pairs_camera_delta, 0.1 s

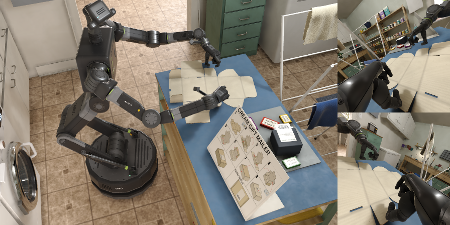R 276 -87 1921, 8 27 96, 66 -74 15, 25, tips 16 19 106, 16 75 108, 6 43 74, -10 40 66, -21 39 60. L 270 -277 2105, 9 93 36, -69 -20 69, 24, tips 17 -20 106, 16 -75 108, 6 -43 74, -10 -40 66, -21 -39 60. Base. Camera 1412, -4 -68 -73

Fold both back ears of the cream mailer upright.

R: position x=+2 y=+34 z=-1 rotation rx=-5.1 ry=+0.1 rz=+0.1 grip=-1 thumb thumb_x=+0 thumb_y=+0 thumb_z=+0 index index_x=+0 index_y=+0 index_z=+0 middle middle_x=+0 middle_y=+1 middle_z=+0 ring ring_x=+1 ring_y=+0 ring_z=+0 little little_x=+0 little_y=+0 little_z=+0 | L: position x=+1 y=-1 z=+40 rotation rx=+7.1 ry=-0.4 rz=+0.0 thumb thumb_x=+0 thumb_y=+0 thumb_z=+0 index index_x=+0 index_y=+0 index_z=-1 middle middle_x=+0 middle_y=+0 middle_z=+0 ring ring_x=+0 ring_y=+0 ring_z=+0 little little_x=+0 little_y=+0 little_z=+0 | base forward=+0 left=+0 turn_left=+0.0
